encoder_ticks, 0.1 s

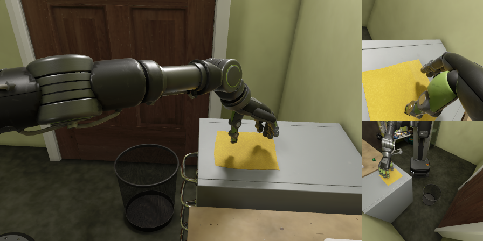R joints 102 37 51 43 105 42 -156, 689 -328 664, 0 0 -100, 96 -28 0, 68, tips 16 7 114, 25 89 113, 6 93 114, -11 93 111, -29 92 94. Torso joints 503. Camera 143 -691 1103, 56 63 -54, 75 -66 1
3213,2464,2634,2539,3247,2526,270,68,16,7,114,25,89,113,6,93,114,-11,93,111,-29,92,94,503

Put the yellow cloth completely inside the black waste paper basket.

3214,2471,2629,2552,3241,2519,279,69,16,6,114,25,93,112,6,94,114,-11,93,111,-29,92,94,503
